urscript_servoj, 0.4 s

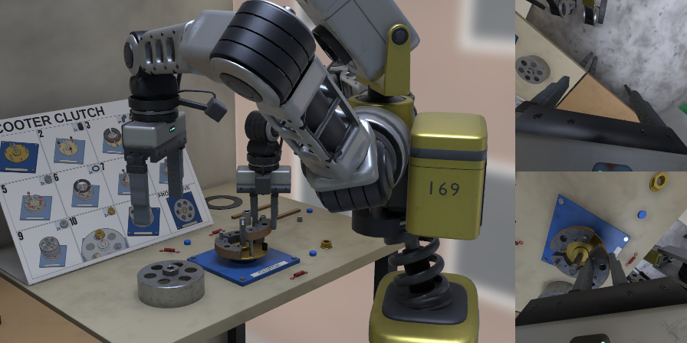R joints 99 69 -111 137 -97 79 146, 298 -238 92, 0 0 -100, -98 -21 0, 28. L joints -13 129 34 123 -50 82 -133, 319 248 296, 0 0 -100, 0 100 0, 110. Torso joints 434. Base. Camera -76 1138 618, 26 -92 -28, -96 -27 -1
servoj([1.7243, 1.2001, -1.9411, 2.3870, -1.6961, 1.3749, 2.5513]) # right
rq_move(191) # right
servoj([-0.2339, 2.2498, 0.5942, 2.1547, -0.8703, 1.4265, -2.3239]) # left
rq_move(0) # left
set_torso([0.434])
set_base([0.000, 0.000, 0.0000])

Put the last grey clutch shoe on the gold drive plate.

servoj([1.6930, 1.1998, -1.9553, 2.3785, -1.7331, 1.3493, 2.5474]) # right
rq_move(255) # right
set_base([0.000, 0.000, 0.0001])
